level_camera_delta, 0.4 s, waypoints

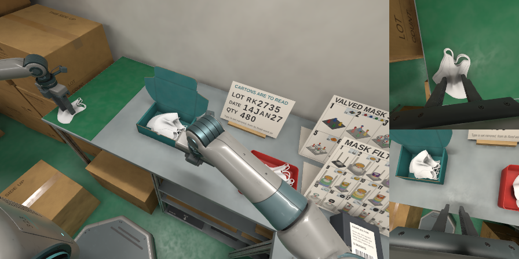R 37 590 306, -4 97 25, 91 14 -39, 31. L -595 735 640, 0 100 0, 93 0 -37, 46. Base. Camera 750, 6 80 60, 100 -7 0

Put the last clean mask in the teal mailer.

R500500500500500500500 L498506495500500500485 B500500500
